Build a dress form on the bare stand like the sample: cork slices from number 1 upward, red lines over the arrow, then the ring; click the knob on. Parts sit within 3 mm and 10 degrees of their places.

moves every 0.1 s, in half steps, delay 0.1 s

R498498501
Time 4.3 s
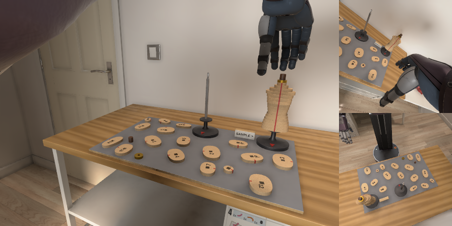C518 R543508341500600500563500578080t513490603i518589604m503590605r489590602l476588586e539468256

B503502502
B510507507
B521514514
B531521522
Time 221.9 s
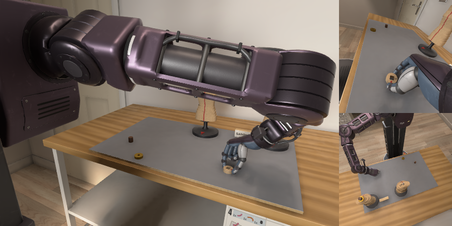C518 R543584383467593482451500587013t513521604i513557605m506537562r492534555l482533550e542514322

Rt501512497i501488497m500500497l501500498
Rr500500498
R497490503m500500497r500500498l500500498
R500474506500502500500
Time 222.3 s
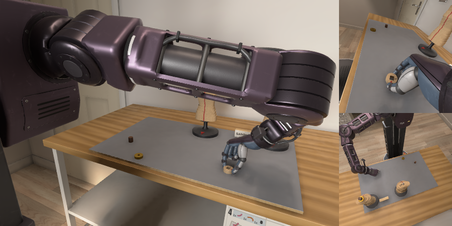C518 R543584383467593482451500587013t513521604i512556605m506537558r492534552l483533547e542514322

R501446520498508501500m500500497r500500498l500500498
R502418540498516501500
R500398562498524504500m500500498r500501498l500501498
R503392578498532504500
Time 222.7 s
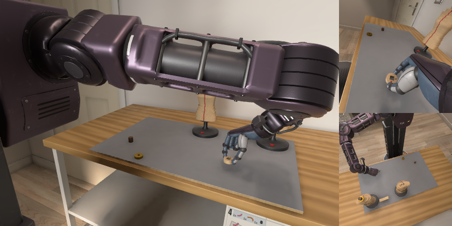C518 R544576387466592483455500589013t513521604i512557605m506537555r492533550l482533545e542511321

R502394587500536503500
R502394590500538503500m500501499r499501499l500501499
R498398588500540503500
R497398589498542501500
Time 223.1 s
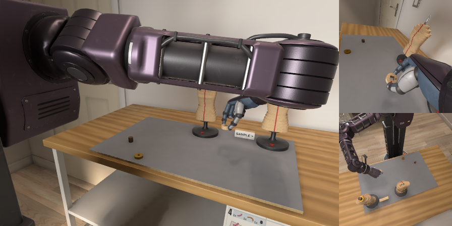C518 R545553405461592491479500598013t513521604i512557605m506537553r492535548l482535543e543510327

R495400590500544500500
R495402590502546499500t500512497r500501499
R493406592502548499500e505486559
R490410594502550499500
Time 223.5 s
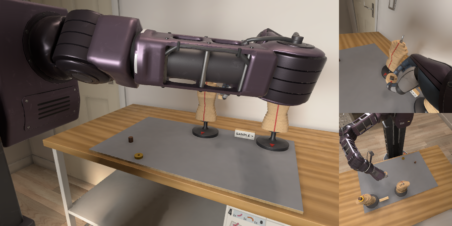C518 R544534422460592503508501600013t513521604i512557605m506538553r491536547l482535543e545509337

R485418597502554499500
R480432600500556497500
R475452594499554496500e492472580
R474478582499548496500e488478570
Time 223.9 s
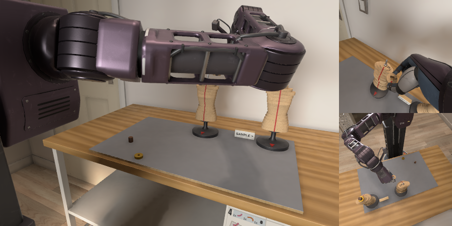C518 R542520439463592514537500593013t512521604i512557605m506538553r491536547l482535543e544506349

R476496559500538497500e490486547
R481508537499526498500e493490529
R487508519499516498500
hold
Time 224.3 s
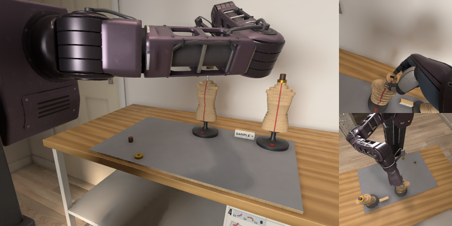C518 R538518453470593523561501579013t512521604i512557605m506538553r491536547l482535543e542502361

hold
hold
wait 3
R497500497
hold
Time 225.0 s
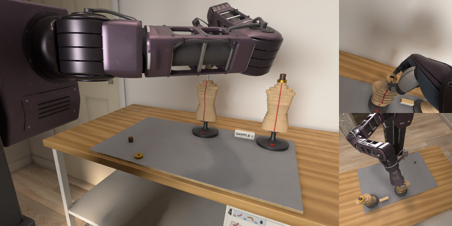C518 R538519453471593523562500578013t512521604i512557605m506538553r491536547l482535543e542502361

hold
hold
R497508500500504500500
R497516500502508499500
R497526500
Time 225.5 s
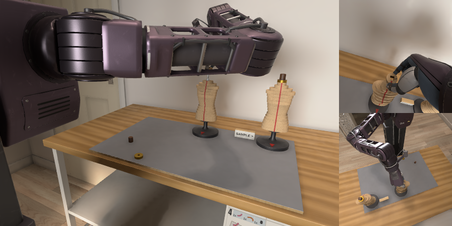C518 R538520453471593523564500577013t512521604i512557605m506538553r491536547l482535543e542502361

R496528498500504500500
R497530497
R497530500t501509498i502491498
R497528500t500503499i500497499
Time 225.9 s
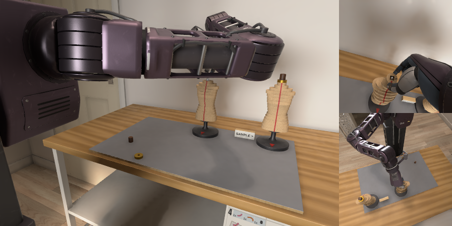C518 R538525453472593524566500575013t512521604i512557605m506538553r491536547l482535543e542504360

R497524500t500499500i500501500
Rt500497500i500503500
R497504500t500495500i500505500
Rt500491500i500509500m500499504r500500503l500498502
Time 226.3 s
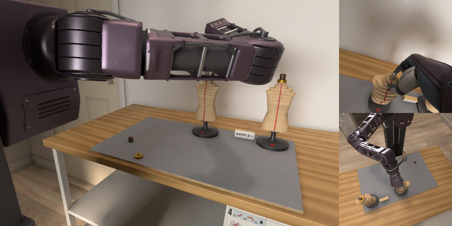C518 R538529453472593524566500575017t512519604i512559605m506538553r491536547l482535543e542506359

Rt500494500i500506500m500498506r500499503l500498505
Rm500499506r500498506l500499503
R497496497m499500505r500499503
R505486491500498500500t501500500m499501504r500500503l501500501
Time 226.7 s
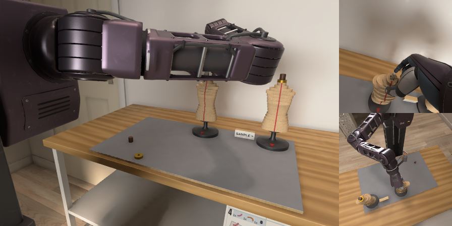C518 R538529453472593524566500575026t512512604i512566605m506536560r492534552l481533546e542506359

R515476480499492498500r500500502
R527478461498478494500
R534488440494460490500r500500502l500500501
R516508429494446487500l500500501
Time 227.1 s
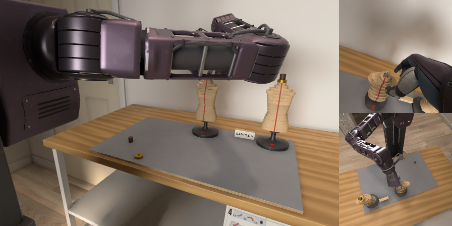C518 R542526448472594521558500581026t513512604i512566605m505537562r492534554l482533548e543505356

R488522427493436485500t500502500i500498500r500500501l500500502
R449536433494432484500t500506500i500494500m500500499
R421542441496428485500t500501500i500499500m501500500
R401548447497430487500
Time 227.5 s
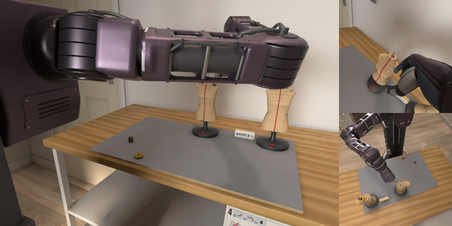C518 R539531434476597506521499598022t513515604i513563605m505537562r492534555l482533549e545506345

R392550452500432487500m500500501
R386554455500432487500e500506484
R386556457501432489500
R387558459502430490500
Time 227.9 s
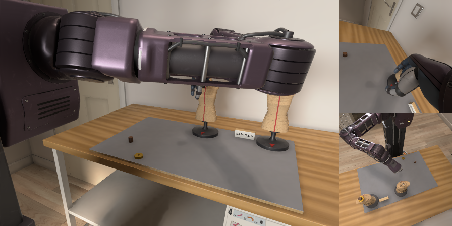C518 R519541425485599496476500597024t513514604i512565605m505537562r492534555l482533550e545508340

R390562459505430491500
R393564459505430491500
R394566458506432492500
R396566460508432494500
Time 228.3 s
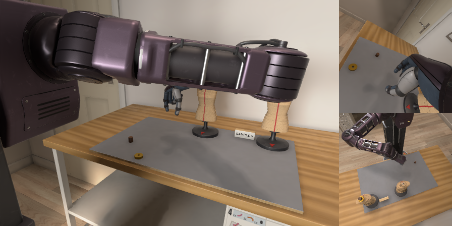C518 R497554416495600495431500573024t513514604i512565605m505537562r492534555l482533550e544513343

R396568460508434494500
R407564464507440496500
R419560466506450498500
R445548475504468499500
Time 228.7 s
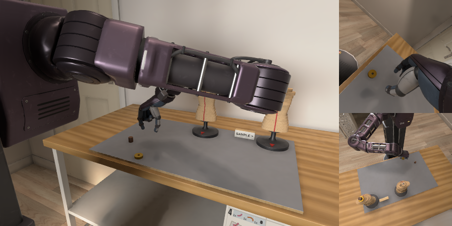C518 R479567409499600499408500540024t513514604i512565605m505537562r492534555l482533550e542521350

R469534485502482499500
R488518492
hold
hold
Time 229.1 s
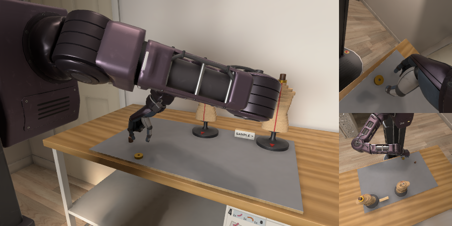C518 R476572407500600500405500532024t513514604i512565605m505537562r492534555l482533550e541524351

R498500501
hold
R496506498
R492518491
R490538485
R489556483
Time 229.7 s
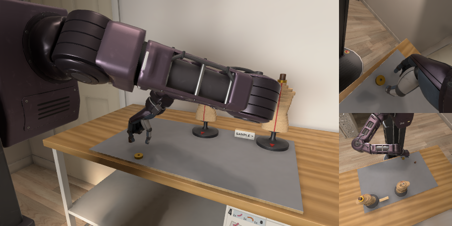C518 R475575405500600500405500533024t513514604i512565605m505537562r492534555l482533550e540526350

R491560489t500505500i500495500
R495546494502500499500
R497528497t500505500i500494500
Rt500504500i500494500
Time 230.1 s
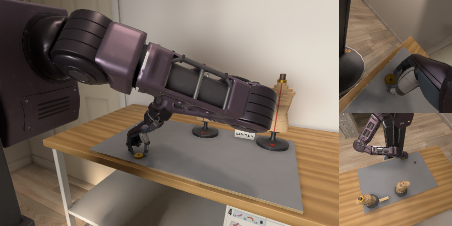C518 R474584404500600500405500532018t513518604i513561605m505537562r492534555l482533550e539529349

Rt500503500i500494500
Rt500503500i500494500
Rt500501500i500497499
Rt500505499i501493498m500500499
Rt501510498i502488497m500500497r500500497l500500498
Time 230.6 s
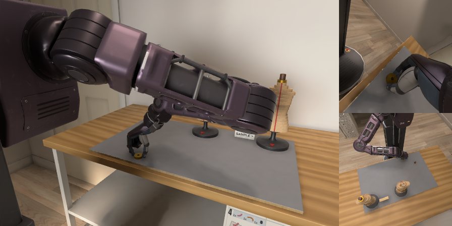C518 R474584404500600500405500532015t513519604i512558606m505537562r492534555l482533550e539530349

Rt501512497i502487496l501500498
Rm500500497
R498498501t501512497i502487497m500500497r500500498l501500498
R500482503500502500500i502488497r500500498
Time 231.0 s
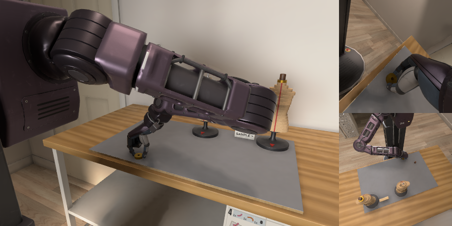C518 R474585404500600500405500533013t513520604i513556605m505537558r492534552l483533547e539530349

R505462509500504500500m500500497r500500498l500500498
R522432523500514500500
R539408537500522500500m500500498r500500498l500500498e517448496
R558396553500532500500m500500498r500500498
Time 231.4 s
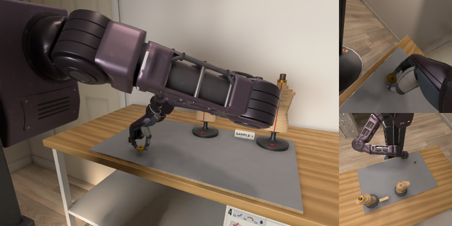C518 R477576406500600500407500538013t513521604i513556605m505537556r492534550l482533545e540527349

R567396561500536500500
R573400564500540500500
R574400566502542499500m500501498r500501499l500501499
R574402566502542499500
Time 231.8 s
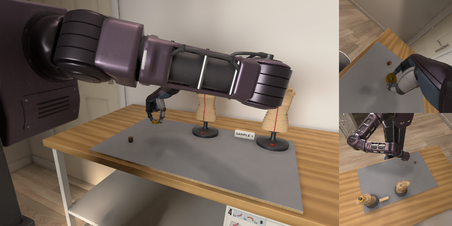C518 R490556418500600501419500559013t513521604i513556605m505537554r492534549l482533544e543517349

R574402566500542497500
R577404566499542498500
R581404568502544499500r499501499l500501499
R582410567502544499500e497456534
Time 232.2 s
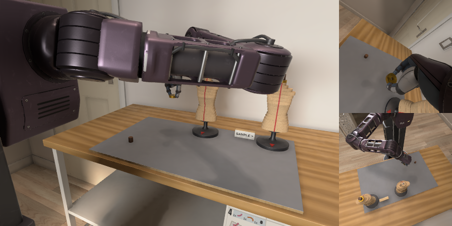C518 R505538431501600500439500579014t513521604i513556605m505538552r492535548l482534543e543510353

R584412568502546499500e497442534
R589422569500550497500
R592434569500552497500e488438536
R587458563502548499500e487446532
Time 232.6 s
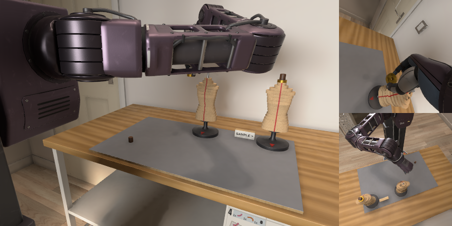C518 R522522444501600500466500594014t513521604i513556605m505538552r491535547l482535542e542501360

R581478552502544499500
R558500535500532500500
R536506522500522497500
R516510510500510497500
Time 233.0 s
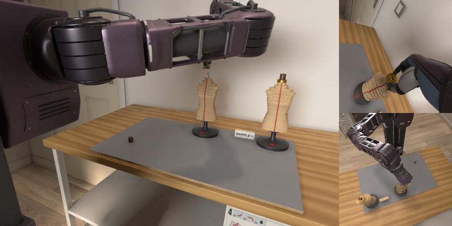C518 R536518453499600500491500600014t513521604i513556605m505538552r491535547l482535542e540493366

hold
hold
hold
R497504500
R498508501
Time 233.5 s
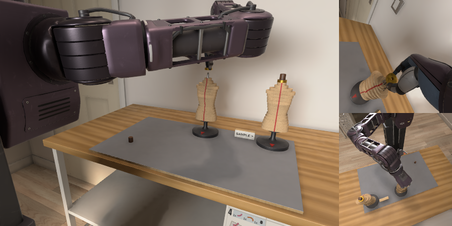C518 R538519454501600500494500600014t513521604i513556605m505538552r491535547l482535542e540494367

R498512501
R497512500
R497512500
R499512498
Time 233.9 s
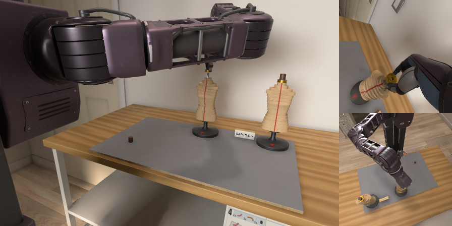C518 R538521454501600500494500600014t513521604i513556605m505538552r491535547l482535542e540495367

R497514500
R496516498
R497514500
R499512498t502509498i501491498
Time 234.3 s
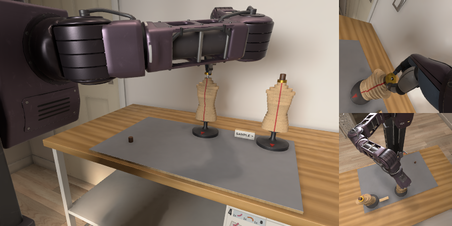C518 R538524454501600500494500600014t513520604i513556605m505538552r491535547l482535542e540496366

R497512500t500503499i500497499
R497512500t499499500i500501500
Rt499497500i500503500
Rt499495500i500505500
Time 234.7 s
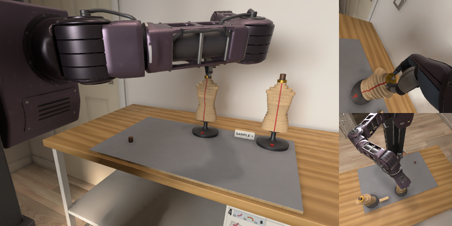C518 R538527454501600500494500600016t514519604i513557605m505538552r491535547l482535542e540497366

Rt499492500i500510500m500499504r500500503l500499503
Rt500495500i500508500m500498506r500499503
Ri500504500m500499507r500500504l501498505
Rm500500505r500500503l500499502
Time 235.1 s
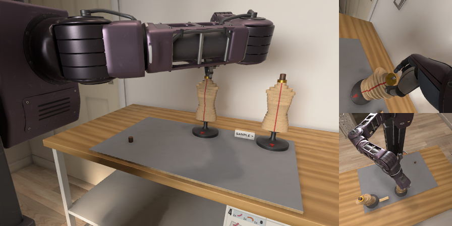C518 R538527454501600500494500600027t513512604i513566605m505536557r491535550l481534545e540497366

Rm500501504r500500503l500500501
Rl500500501
Rr500500502
Rm500500501l501500501
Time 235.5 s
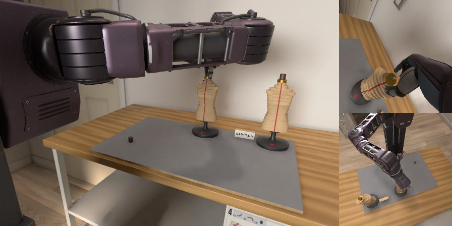C518 R538527454501600500494500600027t513512604i513566605m505537562r491535554l482533548e540497366

Rl501500501
Rr500500501l500500501
Rl500500501
R494490500500498500500r500499501l500500501
R490480498502496499500
R466482497500490497500
R425502492502480496500
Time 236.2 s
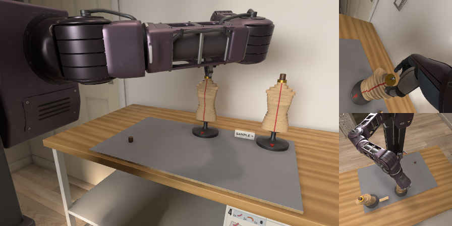C518 R537525454501600500493500600027t513512604i513566605m505537562r491534555l482533549e540496366

R393524488500472494500
R376542484500466497500e502516499
R375552479499464498500t500505500i500495500e500516503
R379562474498462501500e500520506
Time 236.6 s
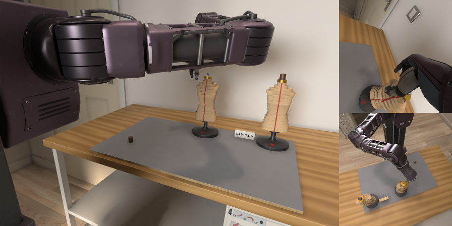C518 R521529452504600501477500597027t513512604i513566605m505537562r491534555l482533550e540498366

R385566469500460503500t500505500i500495500
R388570466500460503500t500504500i500496500
R388574466498460504500i500496500
R389578468498462504500t500507499i501492498m500500498r500500498l501500499
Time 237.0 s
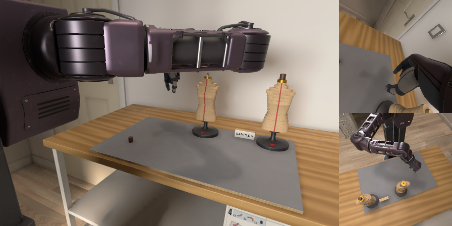C518 R496543446503600502450500587018t513518604i513560606m505537562r491534555l482533550e539505369

R392578468498464504500t500501500i500498500m500499500r501500500l501500500
R396580467498464501500i499502500m500500501r500500501
R404578466498466501500m500500501r500500501l500500501
R417574470498472501500
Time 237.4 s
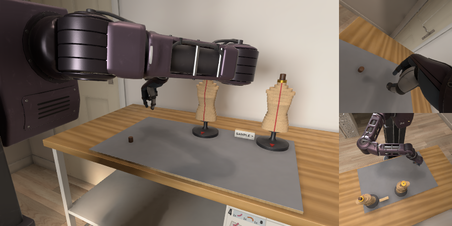C518 R476558440501600501431500572014t513520604i513558605m505536562r492534555l482533549e535514375

R438562476500480503500i500501500
R462546483498488501500
R481526490e494510505
R492512496
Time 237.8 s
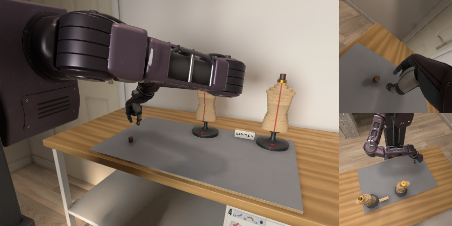C518 R466569436500600500423500563016t513519604i513559605m505537563r492534555l482533550e533519377

hold
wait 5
R500500500
hold
hold
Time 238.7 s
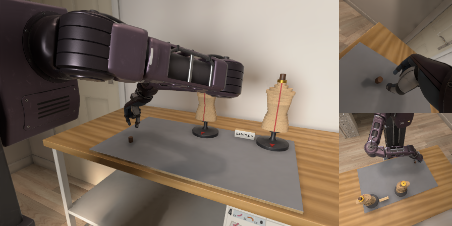C518 R465570436500600500422500563016t513519604i513559605m505537563r492534555l482533550e533519378

hold
R491512495
R487526490
R483548486
R487560488t500505500i500496500
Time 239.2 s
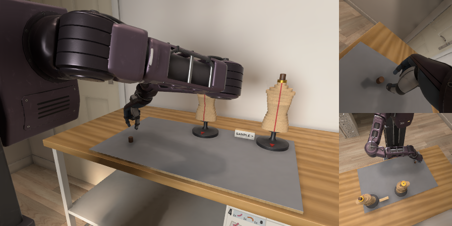C518 R464572435500600500422500563016t513519604i513559605m505537563r492534555l482533550e532521378

R489556491
R495538497i500496500
R497518500t499504500i500496500
Ri500496500
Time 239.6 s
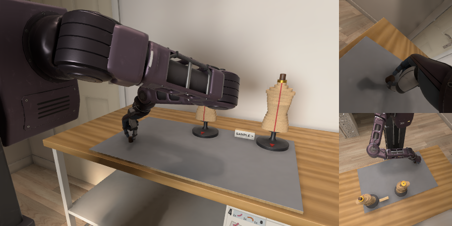C518 R462582433500600500422500563010t513524604i513556605m505537562r492534555l482533550e530527377

Rt500504500i501495500
R497500500t500501500i500498500
Rt501506498i501494498m500500499r500500499l500500499
Rt501510497i501490497m500500497r500500497l500500498
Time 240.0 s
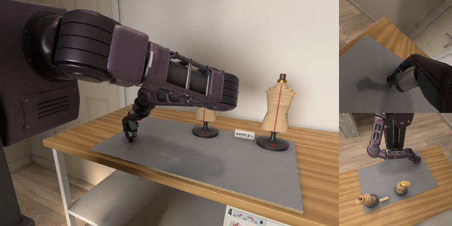C518 R462583433500600500422500563007t512525605i513553606m505537562r492534555l482533550e530527377

Rt501512496i501489496l501500498
Rt501512496i502488496m500500497l501500498
Rm500500497r500500498l501501498
R500490500r500500498
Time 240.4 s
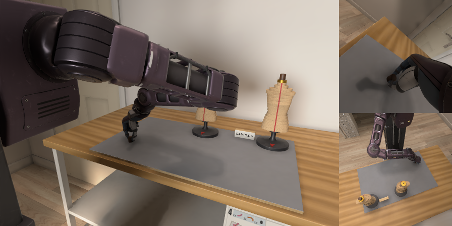C518 R462583433500600500422500563005t513527604i513552605m506537559r492534553l482533547e530527377

R503474500m500500497r500500498l500500498
R516448507500506500500
R538424515500512500500m500500497r500500498l500500498
R562406521500520500500
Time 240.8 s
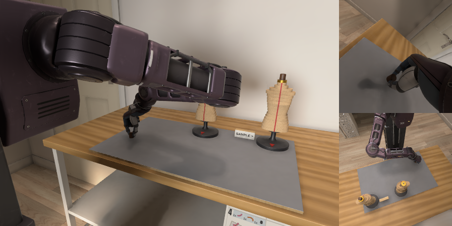C518 R464577434500600500424500565005t513527604i513552605m506537556r492534550l482533545e531525377

R577400524500524500500
R586400527500528500500m500501498r500501498l500501499e530438467
R591400531500530500500e525438468
R593402529500530500500
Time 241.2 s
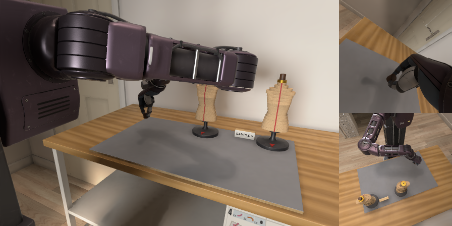C518 R480558439500600500435500576005t513527604i513552605m506537553r492534548l482534544e537514371

R593404529500530500500
R594406528500530500500
R597408528499532498500
R598410527499532498500t501508498i501492498r500501499
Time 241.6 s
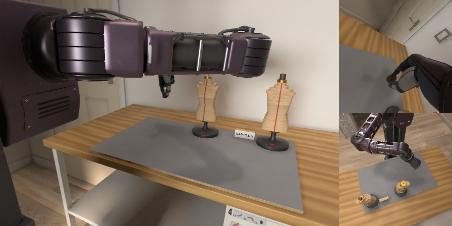C518 R498540444499600500452499588005t513527604i513552605m506538552r492535548l482535543e540504366

R600412528500534497500t501506499i501493498m500500501r499501500
R603418526502534499500t501508498i501492497
R606426526502534499500t501509498i501490497
R603442523500534500500t501511497e495466507
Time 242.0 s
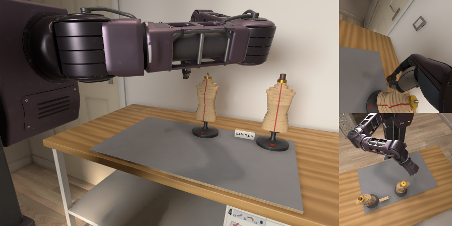C518 R521522450499600500475499597006t513526604i513552605m506538553r491535548l482535543e541496365

R596462521499532498500t501512496i502489496r500501499
R573482515500524497500m500500499
R550496510500516497500i502488496
R528502505500510497500t501511497l500500499
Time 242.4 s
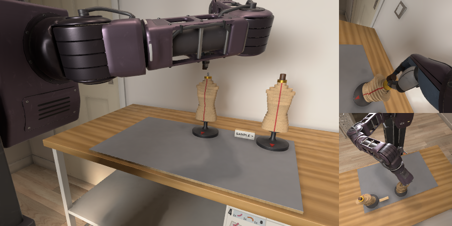C518 R536517454499600500492500600005t513527604i513552605m506538553r491536547l482535543e540493367

Rt501507498i501492498
Rt500504499i500495499m500500501r500500501l500500501
Rm500500502r500499502
Ri501494499m500499503
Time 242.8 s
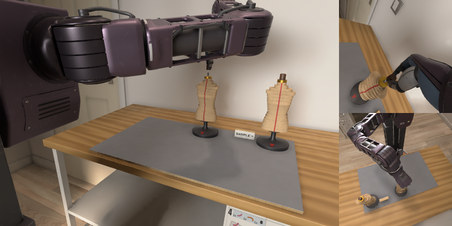C518 R538518454500600500494500600006t513526604i513553605m506538553r491536548l481535544e540493367

Rl501499501
hold
R497502500
R497506500
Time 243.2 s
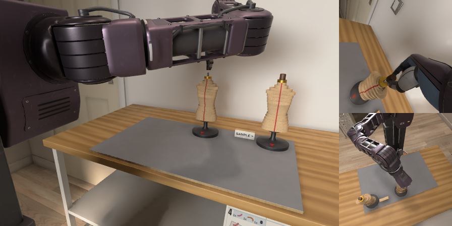C518 R538518454500600500494500600006t513526604i513552606m506537555r491535549l482534545e540493367

R500510500
R499512498
R499514498
R496514498
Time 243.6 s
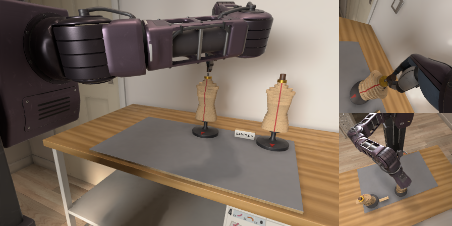C518 R538520454500600500494500600006t513526604i513552606m506537555r491535549l482534545e540494367

R497512500t500503499i500497499
R497512500t501500500i500501500
R497510500t500498500i500503500
Rt500495500i500505500
